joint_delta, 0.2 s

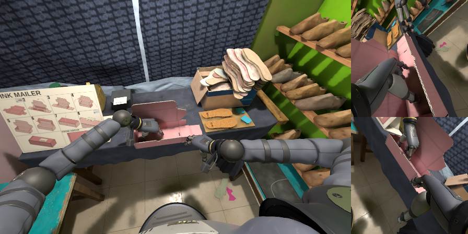R joints 44 64 -86 133 13 -50 60, 379 -156 787, 7 5 -100, 87 49 9, 96, tips 15 -12 123, 21 106 124, 4 107 125, -12 107 122, -28 104 102. L joints 45 29 -62 88 70 -57 -45, 520 38 765, 15 0 -99, -7 100 -1, 62, tips 14 6 124, 14 -97 126, 6 -43 74, -10 -40 66, -21 -39 59. Torso joints 669. Base. Head -10 50. Camera 122 -13 1376, 64 -11 -76, -17 -98 0

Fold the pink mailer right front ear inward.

R503499500497506501497500t500500501i500500500m500500500r500500500l500500500 L495495496484501504489485t501489502i501509502m500500497r500500497l500500497 T499 B500500500
